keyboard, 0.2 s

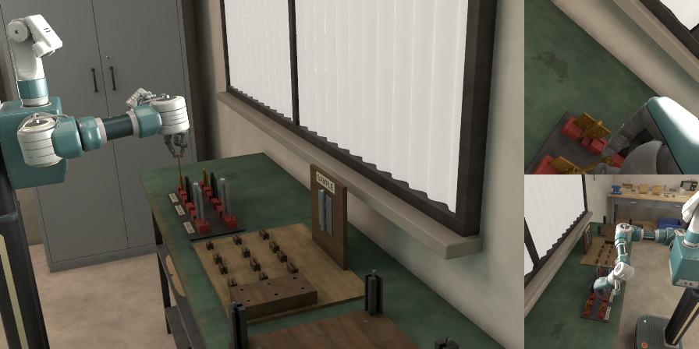R -320 545 1849, 2 100 -2, 95 -1 32, 0, tips 16 35 124, 17 56 126, 6 45 63, -10 43 56, -22 42 50. Base. Camera 1490, -2 33 95, 100 6 0

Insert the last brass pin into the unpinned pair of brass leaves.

> f3 x1
